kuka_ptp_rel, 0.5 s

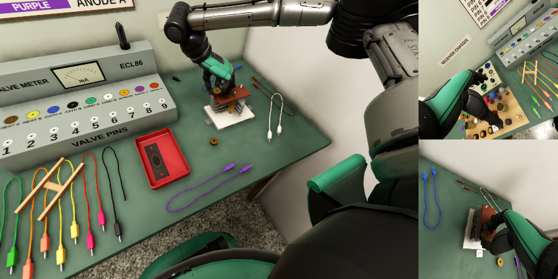R joints 110 41 -112 91 84 -109 157, 508 -284 902, 1 0 -100, -35 -94 -1, 19, tips 16 30 124, 24 64 125, 6 64 125, -10 43 56, -22 42 51. L joints 85 127 -52 140 105 -65 20, 320 378 1071, 0 0 -100, -100 0 0, 96, tips 15 12 123, 21 -106 124, 4 -106 125, -13 -107 122, -28 -104 102. Torso joints 221. Base. Head -28 47. Camera 134 -37 1260, 49 -32 -81, -46 -89 7

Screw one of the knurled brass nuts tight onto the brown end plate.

R: PTP_REL {A1 7.60, A2 7.71, A3 -7.19, A4 17.24, A5 -14.87, A6 12.48, A7 -24.66}
R: GRIP(27.7)
R: SET_thumb({thumb_x -0.6, thumb_y -5.6, thumb_z 0.6})
R: SET_index({index_x 0.3, index_y 4.9, index_z 0.5})
R: SET_middle({middle_x 0.0, middle_y 4.7, middle_z 0.7})
R: SET_ring({ring_x 0.1, ring_y -1.2, ring_z 0.1})
L: PTP_REL {A1 -0.02, A2 -0.05, A3 0.08, A4 0.00, A5 -0.01, A6 -0.05, A7 0.07}
